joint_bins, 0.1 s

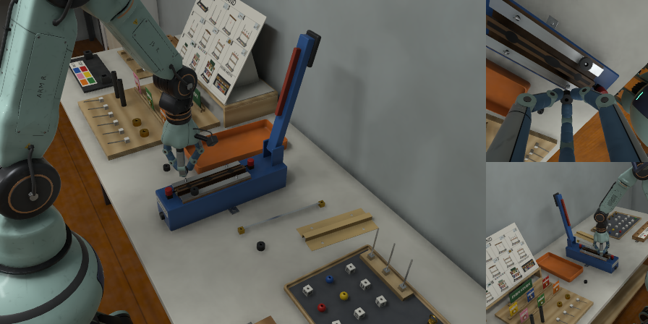R joints -15 12 129 -4 31 -164, 333 95 124, 0 0 -100, -100 -4 0, 14, tips 0 -15 146, 13 7 146, -13 8 146. Torso joints 268. Base. Camera 13 -769 863, 39 68 -62, 87 -49 0

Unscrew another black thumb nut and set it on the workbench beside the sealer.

121 128 125 126 130 170 1 128 128 128 128 128 128 128 128 128 128 128 128 128
